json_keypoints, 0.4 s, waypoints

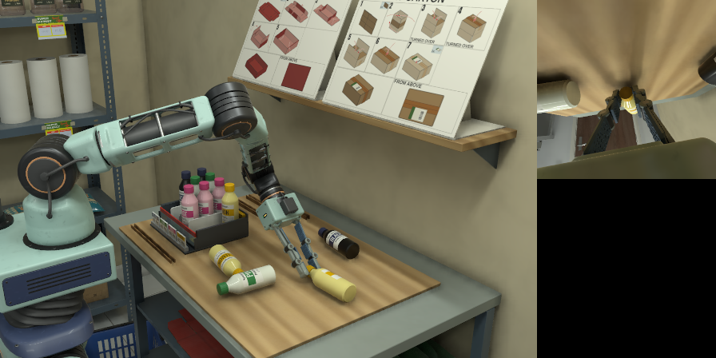R 552 -143 42, 3 -71 -70, 100 8 -4, 26. Base. Camera -231 -1136 726, 53 78 -34, 83 -56 -1
{"arm": {"points": [547.6, -57.8, 126.6, 528.7, -144.7, 42.9, 574.4, -140.9, 41.2]}, "base": [0.0, 0.0, 0.000]}

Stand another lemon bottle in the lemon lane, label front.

{"arm": {"points": [505.6, -75.5, 136.2, 503.3, -170.6, 62.3, 519.4, -162.1, 53.6]}, "base": [-0.1, -0.1, 0.000]}
